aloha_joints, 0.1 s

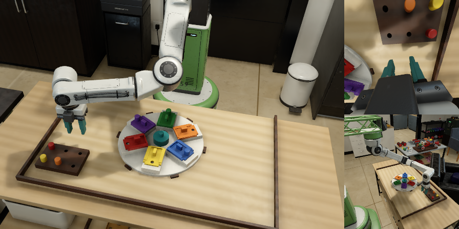R joints -13 55 86 84 -55 -90 -76, 722 -284 90, -1 1 -100, 12 -99 -1, 40. Torso joints 505. Base. Camera 1524 223 986, -73 -14 -67, -21 98 3
[-0.230, 0.962, 1.494, 1.459, -0.960, -1.578, -1.321, 0.43, 0.505, 0.000, 0.000, 0.000]

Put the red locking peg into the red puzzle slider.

[-0.047, 1.009, 1.422, 1.198, -0.992, -1.496, -1.148, 0.43, 0.505, 0.000, 0.000, 0.000]
